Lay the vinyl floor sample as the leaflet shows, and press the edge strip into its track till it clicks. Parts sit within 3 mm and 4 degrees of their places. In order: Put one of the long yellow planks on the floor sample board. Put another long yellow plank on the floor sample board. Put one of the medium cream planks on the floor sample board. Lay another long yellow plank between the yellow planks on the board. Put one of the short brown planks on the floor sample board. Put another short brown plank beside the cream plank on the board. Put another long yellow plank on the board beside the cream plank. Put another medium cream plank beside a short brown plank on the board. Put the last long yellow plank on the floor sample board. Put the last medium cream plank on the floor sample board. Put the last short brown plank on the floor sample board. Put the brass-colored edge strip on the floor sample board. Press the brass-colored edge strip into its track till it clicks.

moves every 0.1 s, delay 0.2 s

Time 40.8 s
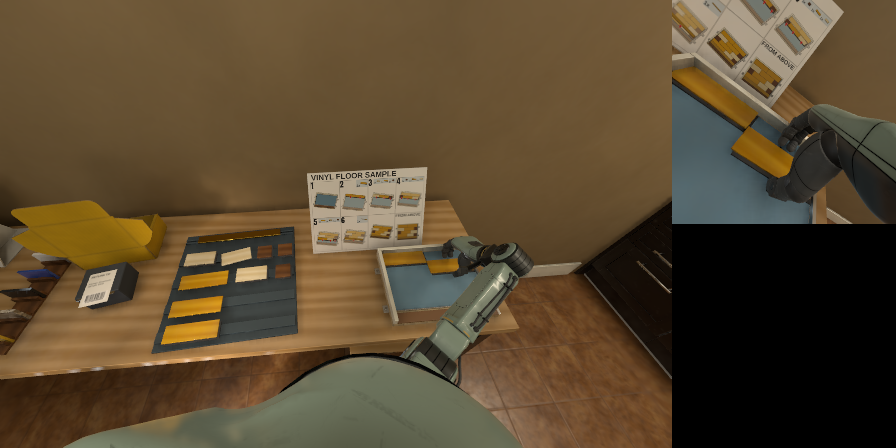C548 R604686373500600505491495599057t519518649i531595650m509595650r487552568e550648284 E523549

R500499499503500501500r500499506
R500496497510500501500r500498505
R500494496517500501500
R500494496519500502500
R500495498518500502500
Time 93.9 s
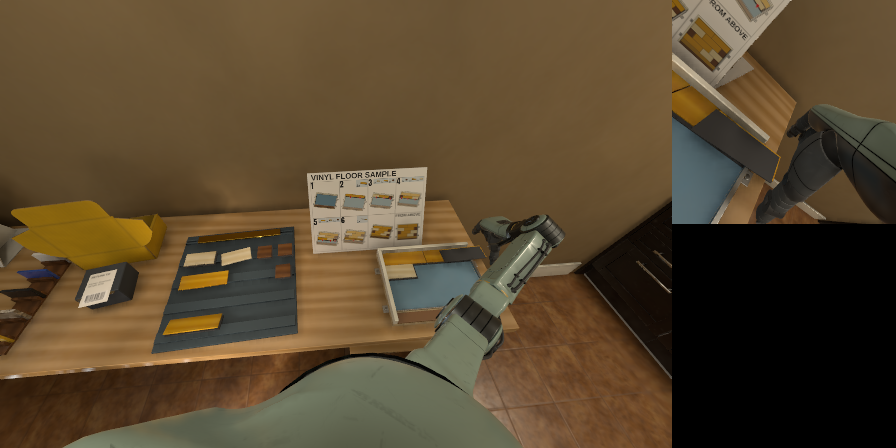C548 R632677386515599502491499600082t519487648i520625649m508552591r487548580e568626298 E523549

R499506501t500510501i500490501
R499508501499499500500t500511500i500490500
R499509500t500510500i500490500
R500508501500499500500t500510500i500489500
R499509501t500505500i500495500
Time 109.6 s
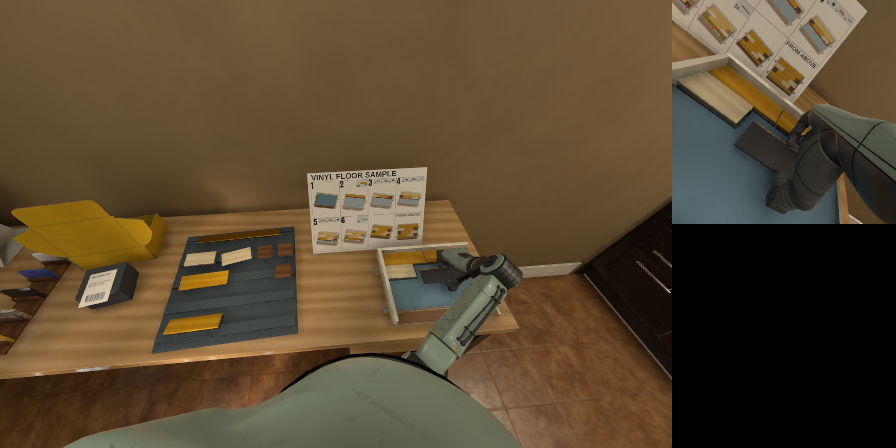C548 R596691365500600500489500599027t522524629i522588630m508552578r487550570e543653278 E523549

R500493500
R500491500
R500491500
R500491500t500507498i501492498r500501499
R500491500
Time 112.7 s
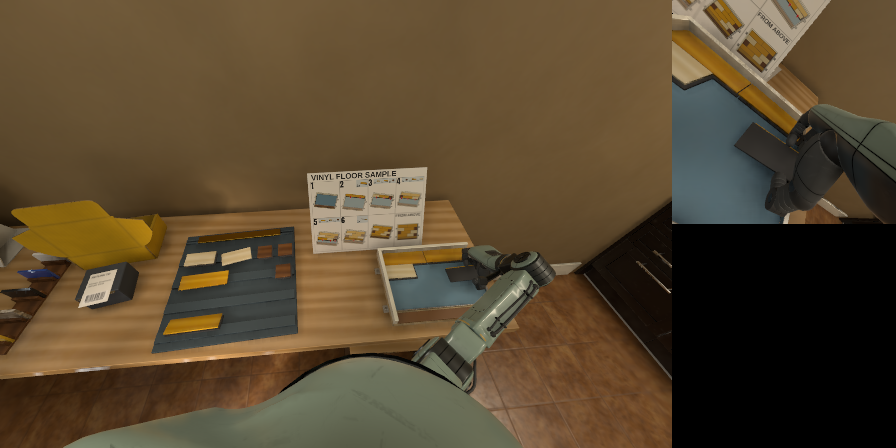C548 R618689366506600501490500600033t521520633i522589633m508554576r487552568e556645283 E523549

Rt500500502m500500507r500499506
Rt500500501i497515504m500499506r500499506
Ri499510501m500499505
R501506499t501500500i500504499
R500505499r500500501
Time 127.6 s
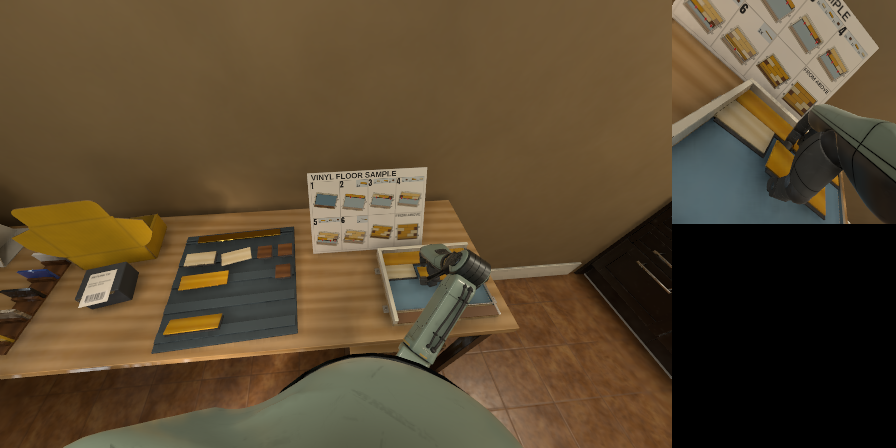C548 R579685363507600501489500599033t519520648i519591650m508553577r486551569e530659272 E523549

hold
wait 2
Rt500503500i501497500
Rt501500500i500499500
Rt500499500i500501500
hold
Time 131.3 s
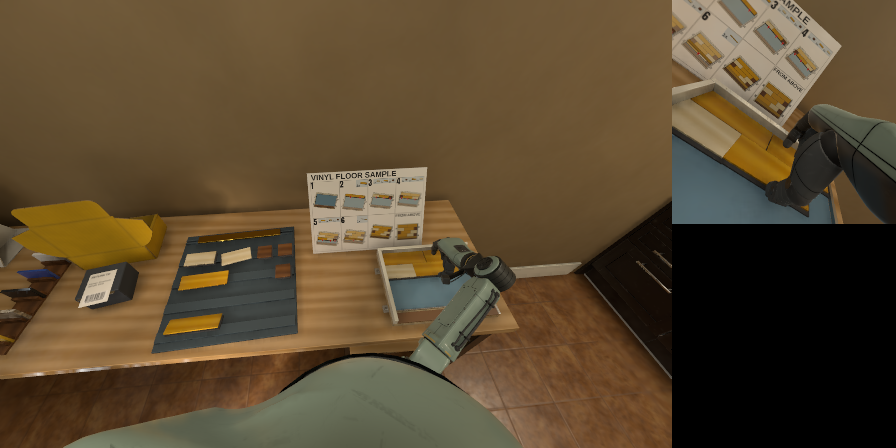C548 R591684374498598519491481598042t518514648i519597650m508552589r487549580e540655275 E523549

R499495498t502497500i500506500
R499490496t502493500i500507500
R496484494t500494500
R492478494
R487477496
R485481497
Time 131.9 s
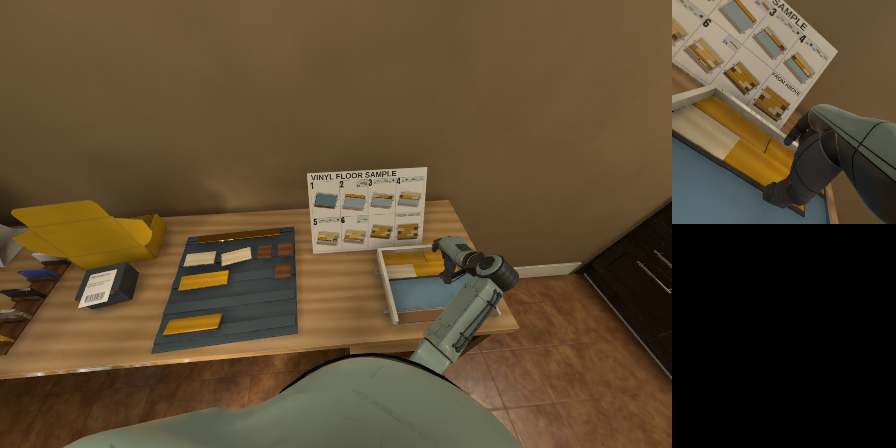C548 R590680372498598520491480598050t520508649i519604650m508552589r487549580e539655275 E523549

R490489499
R497496500
hold
hold
hold
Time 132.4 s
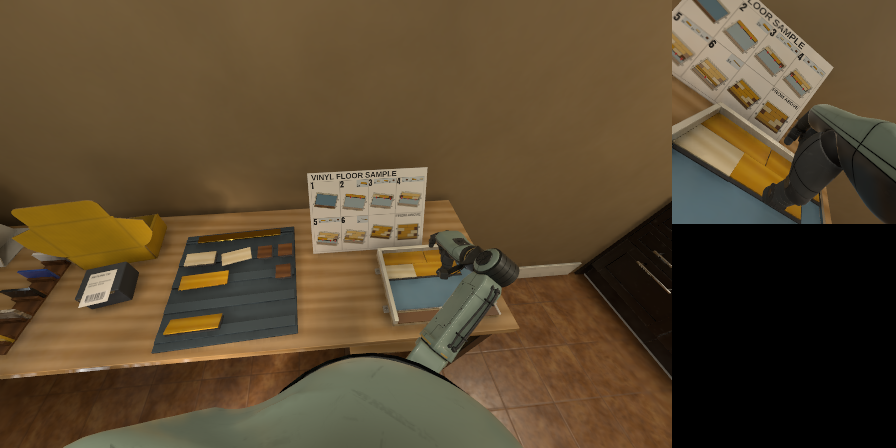C548 R585672370499598520491480598052t520507649i519604650m508552589r487549580e538656274 E523549

hold
Rt500498500i502504500m500500505
Rt500492500i505511501m499502524
Rt500485499i506515500m498526549
Rt500483498i507513499m500565552
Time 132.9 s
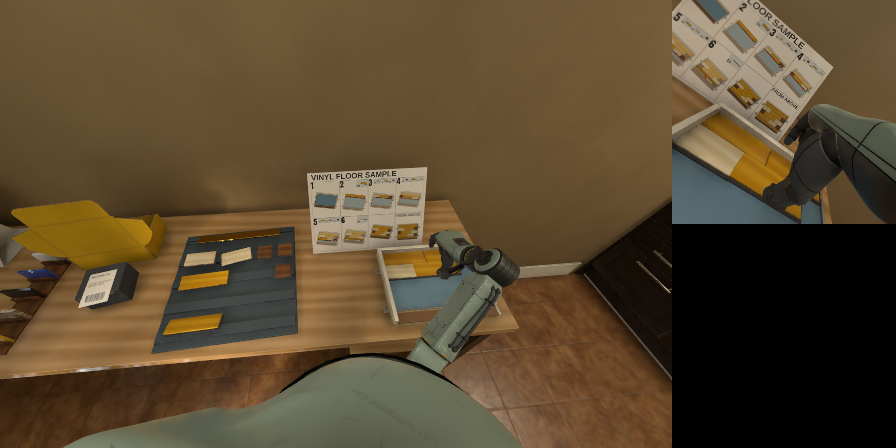C548 R585672370498598520491480598053t520507649i520605650m508552590r487549580e538656274 E523549

Rt500488498i507510498m501562534
Rm502546510
Rm501520500
Rt500499500
hold
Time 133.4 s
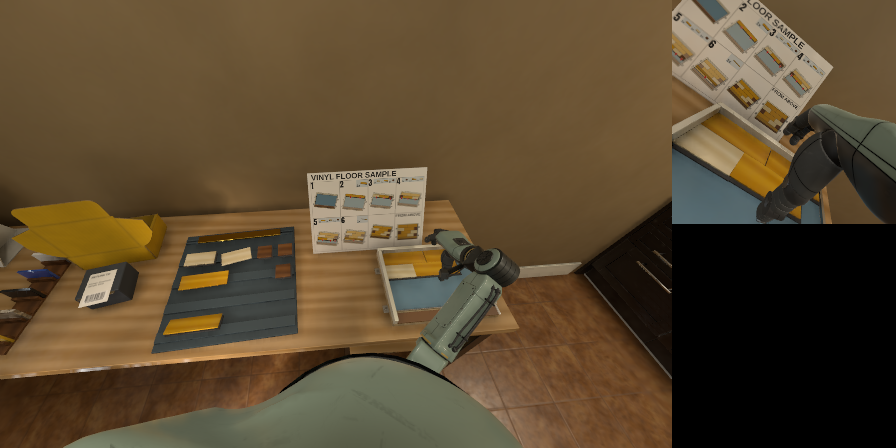C548 R585672370498598520491480598113t519488647i530624649m508616650r487549580e538656274 E523549

hold
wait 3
R497493500t500507501i500495501m500497500
R492486500t500510501i500492501m500494500
R481483500t500512501i500489500m500491500
R469485499t500511500i500490500m500490500
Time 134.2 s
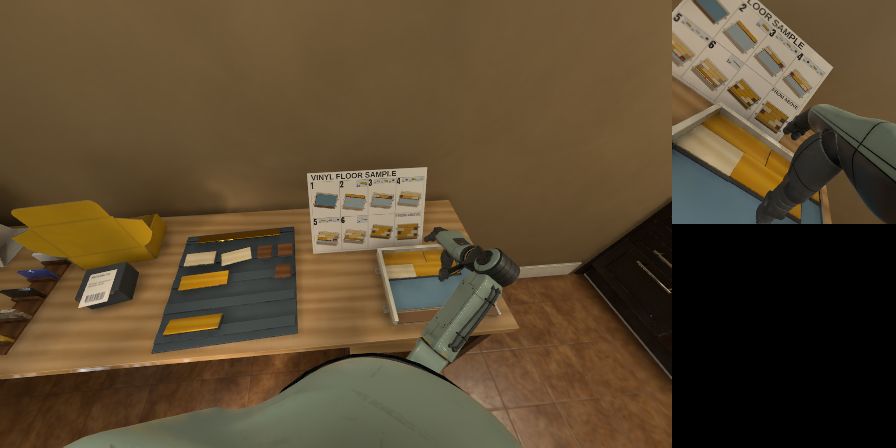C548 R584670370498598520491480598113t520491648i530622650m508624650r487549580e537656275 E523549

R457488499t500511500i500490500m500489500
R449491500t500505500i500495500m500489500
R445494500499499500500t500504500i500495500m500495500
R445496499i501500500m501500500
R446497499t500506500i500499500m501500500r500500499
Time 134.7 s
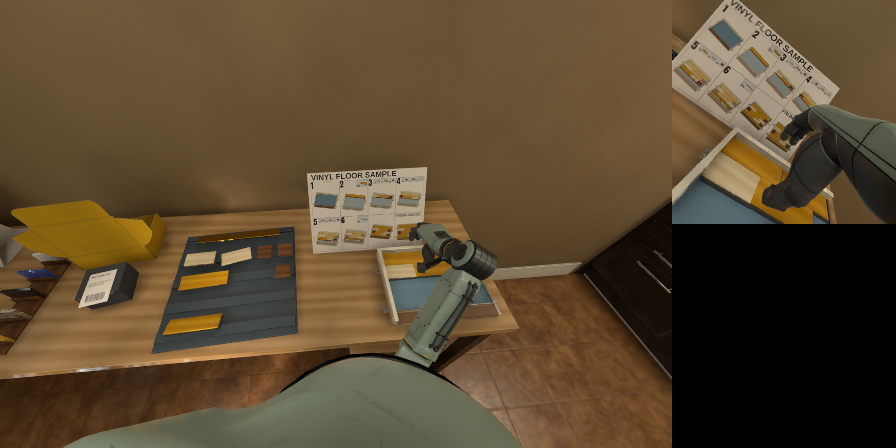C548 R563663370499598520491480598083t520506649i530607650m508608650r487549580e527660271 E523549

R446498499t500501500i500499500m500498500r500500501
R445499499499499501500t500501500m500498500r500499500
R445500499t500498500i500498500m500497500r500500501
R445501499i500499500
R445502499
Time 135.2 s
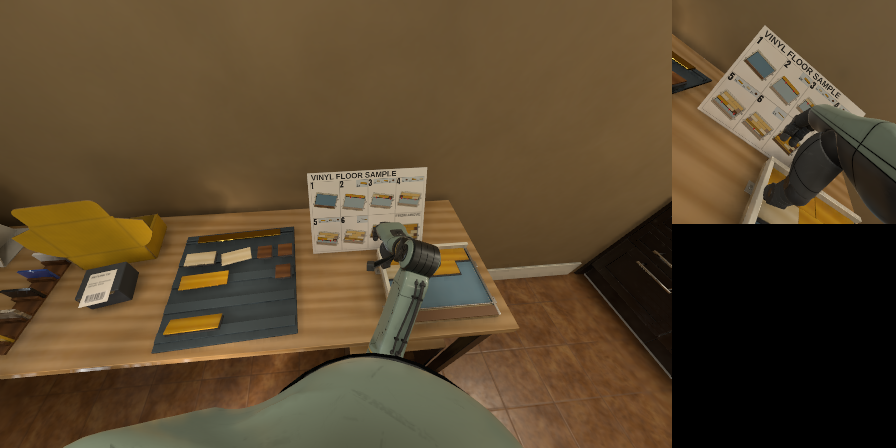C548 R535662369499598518490482598078t520509649i531606650m508607650r487548580e517663266 E523549

R445502499
R446503499499499501500
R446504500
R446505500
R445506499
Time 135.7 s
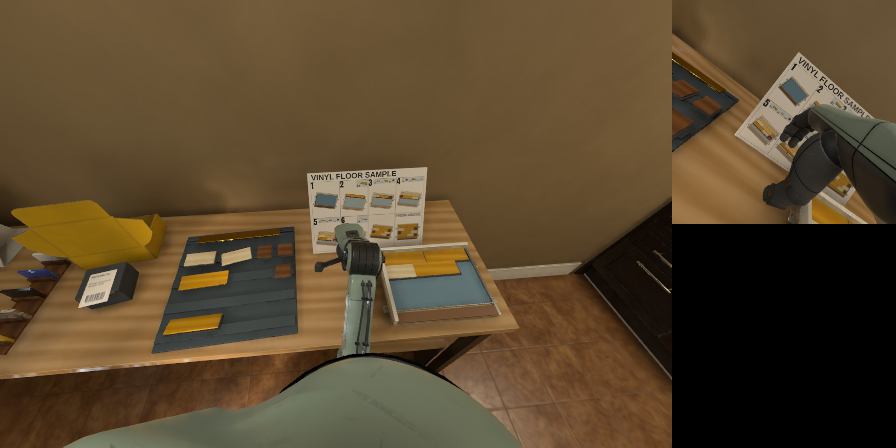C548 R505663368499598517490483598077t520508649i531605650m509605650r487549580e509664261 E523549

R446506499
R446508499499499500500
R447511499
R452516500498500501500
R458521500496500501500
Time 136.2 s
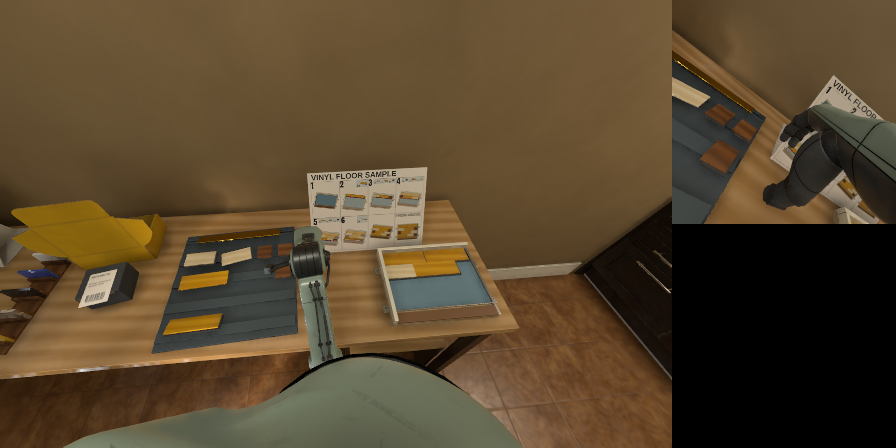C548 R475666368499599516489484598077t520508649i531605650m509605650r487549580e503664262 E523549

R472525500495499500500
R486526501494499500500
R496519501495500500500
R500510500496500500500
R501504500
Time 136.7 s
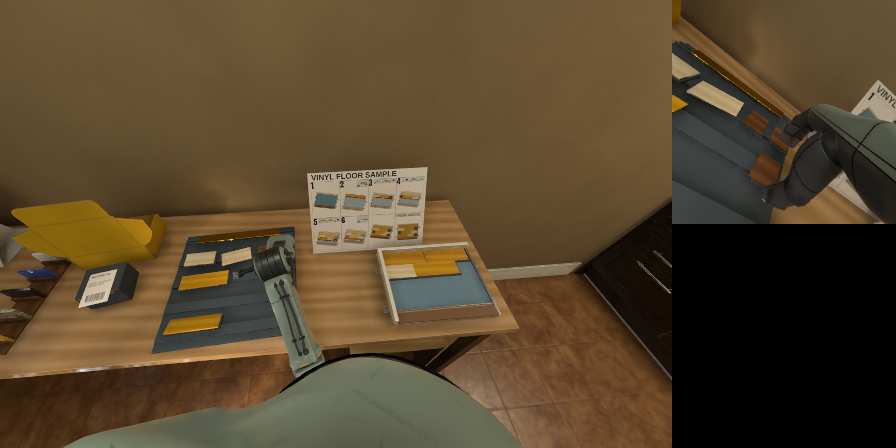C548 R456678367500600508489492599077t520508649i531605650m509605650r487549580e498663264 E523549

R500501500
R500500500
hold
R501501500t500502500i500498500m500498500
R501509499500499500500t500505500i500495500m500495500
R502516498500498500500t500509500i500492500m500492500
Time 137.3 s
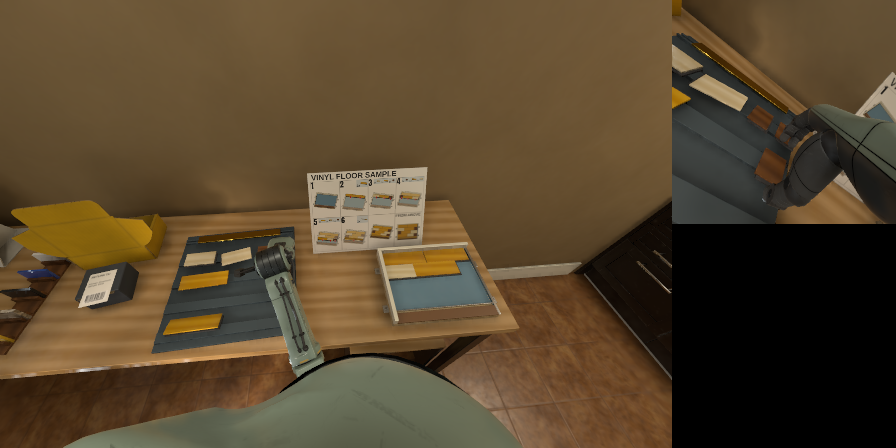C548 R456681367500600505489495599077t520508649i531605650m509605650r487549580e498663265 E523549

R502516499500498500500t500511500i500490500m500490500
R501512500t500511500i500489500m500489500
R500509500t500501500i500499500m500499500r500500499
R500505500t500504500i500498500m500498500r500500497
R500503499t500508499i500497499m499497499r500500496
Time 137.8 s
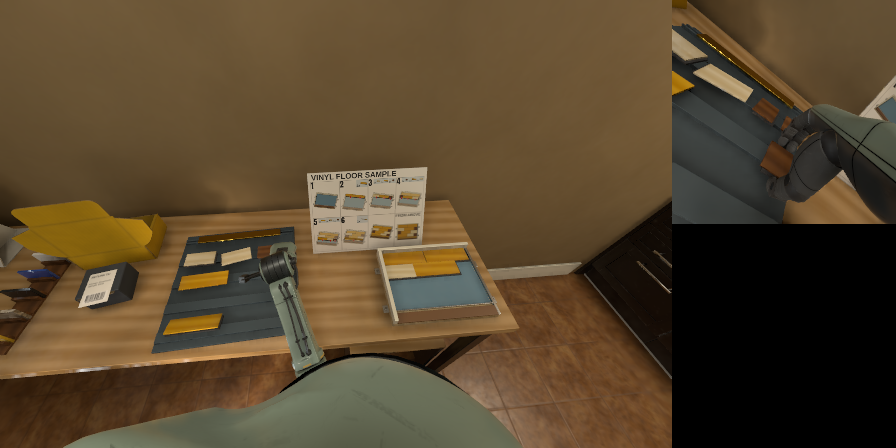C548 R457688367500600505486495599053t520520649i531592650m509592650r487549580e499663263 E523549

Rt500510499i500495499m499495499
Rt501510499i500494500m500494499r500500496
hold
Rr500500497
Ri499495499r500501497
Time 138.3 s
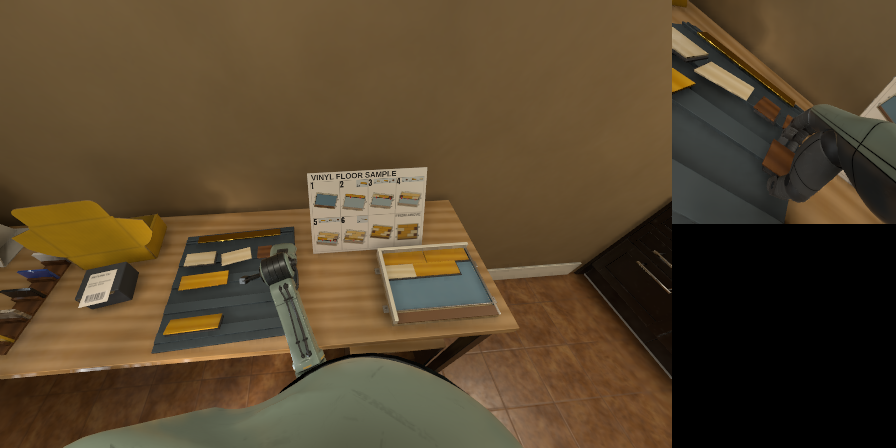C548 R457689367500600505486495599052t519521649i531592650m508592650r487549575e500663262 E523549

Rr500501497
hold
Rr500501497
R500497500
R500491500
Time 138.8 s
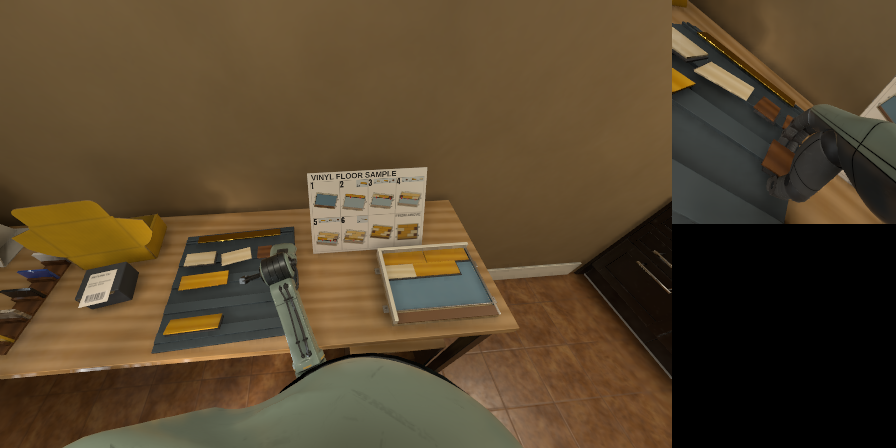C548 R457689367500600505486495599052t520521649i530592650m509592650r487550571e500663262 E523549

R500481501r500501498
R503474500
R515470500
R530471500
R543478500
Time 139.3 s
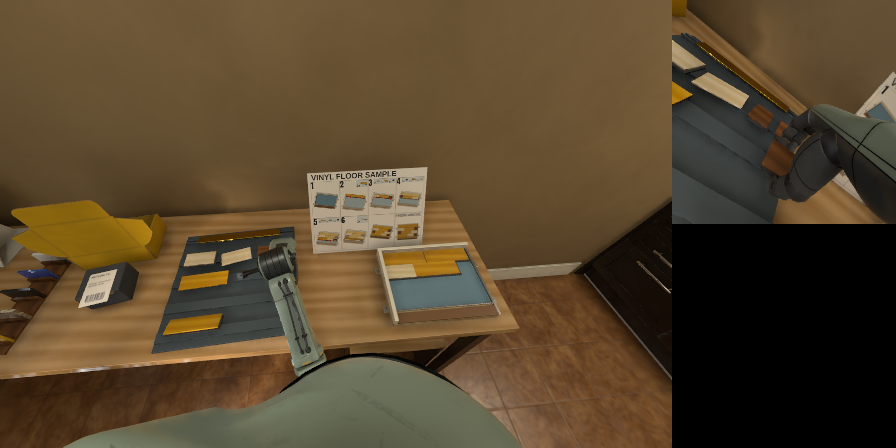C548 R458680367499600505486495599052t520520649i530592650m509592650r487551567e499663264 E523549

R550486500
R552491500500501500500
R552492501
R553492501
R553493500
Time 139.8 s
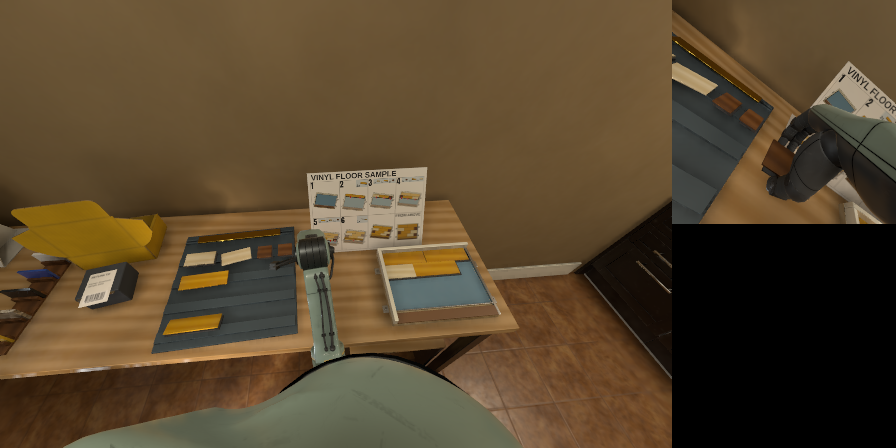C548 R483671367499600505487495599052t520520649i530592650m509592650r487551567e503663265 E523549

R553494500
R553494501
R552495501499501499500
R552495500
R552496500500501499500
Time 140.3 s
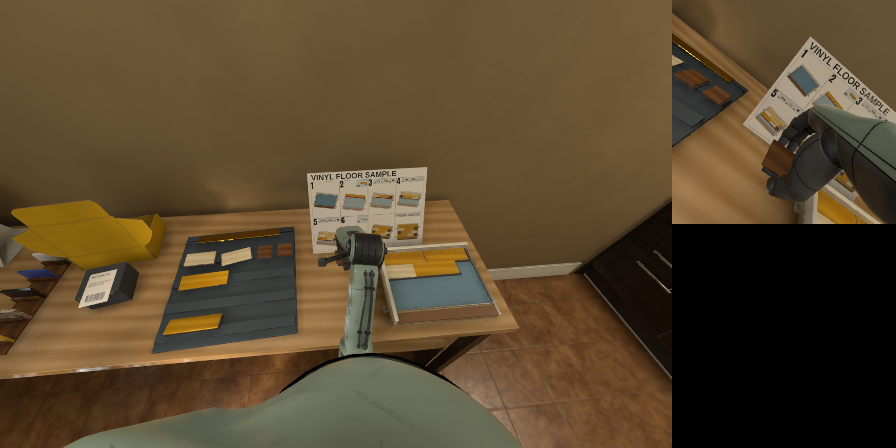C548 R512667368499600505487495599052t520520649i530592650m509592650r487551567e510663267 E523549

R553496500
R553496500
R553497500
R553498500500501500500
R553498500
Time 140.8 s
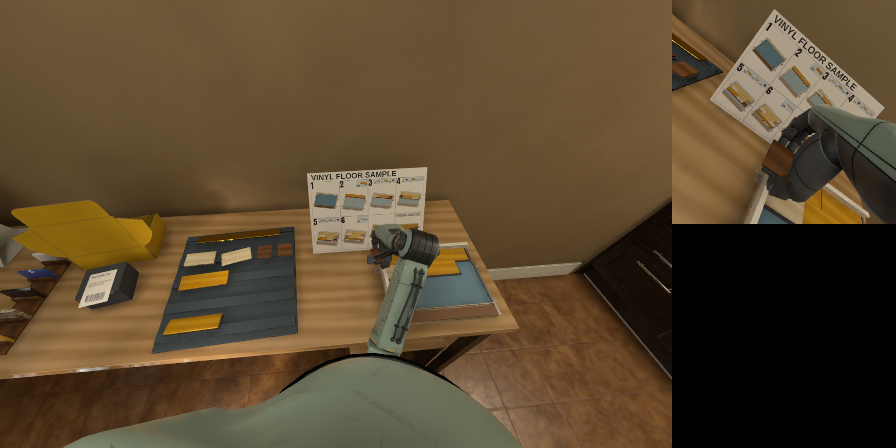C548 R541665368499600505488495599052t520520649i530592650m509592650r487551567e520661272 E523549

R553498500500501499500
R553499500
R553500500
R553500500500501499500t499510498
R553500500
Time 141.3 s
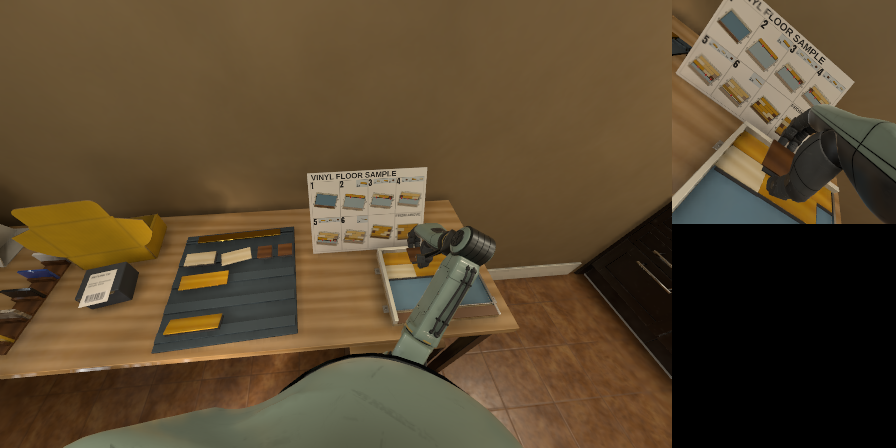C548 R570664368499600505489495599052t520520649i530592650m509592650r487551567e533656278 E523549

R552501501
R553502500500501499500
R552504500
R551508500
R547515500t502510499
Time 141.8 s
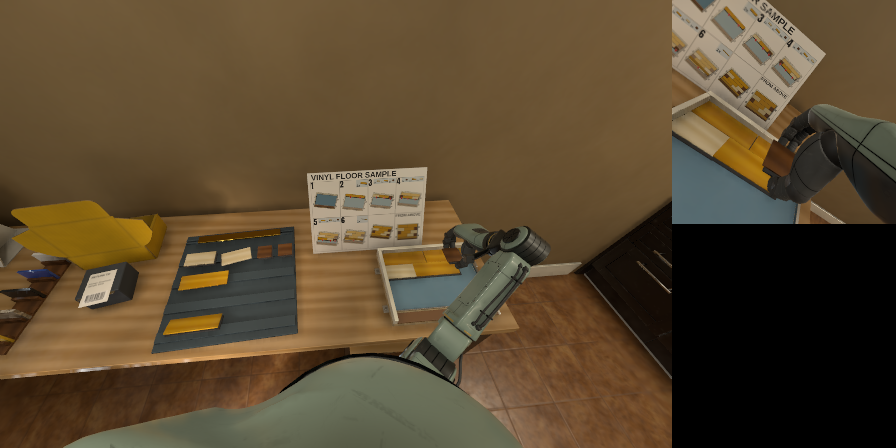C548 R600665368499600505490495599052t519521648i530592650m509592650r487551567e549648283 E523549

R532528500
R515538500
R504537500500501499500
R500529500
R499519500
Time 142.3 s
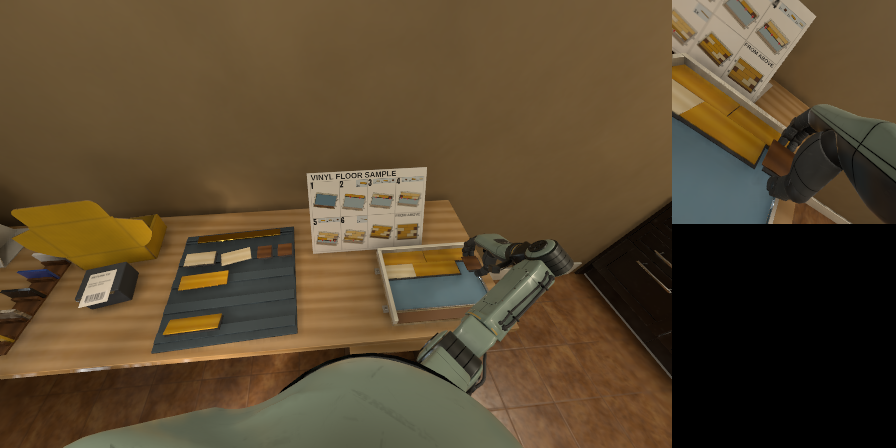C548 R617679368499600505490495599052t520520648i530592650m509592650r487551567e560641285 E523549

R499511500
hold
hold
hold
Rt500505500i500498500m500498500
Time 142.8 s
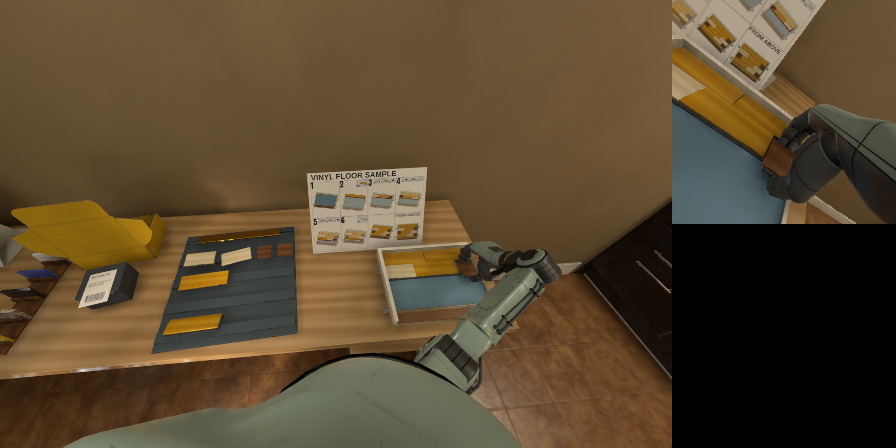C548 R617686368499600505491495599052t520520648i530592650m509592650r487551567e558643284 E523549

Rt500499500i500499500m500499500
Ri500501500m500501500
Ri500501500
Rt501500500i500502500m500502500
Rt500499500
R500500500t500497500i500503500m500503500
